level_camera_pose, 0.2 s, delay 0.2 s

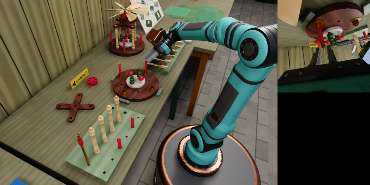R 50 623 939, -75 53 -39, 46 0 -89, 23. Camera 742, 0 68 73, 100 0 0
R512656485425553461546500411023

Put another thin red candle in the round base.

R510644472424557469538500408023
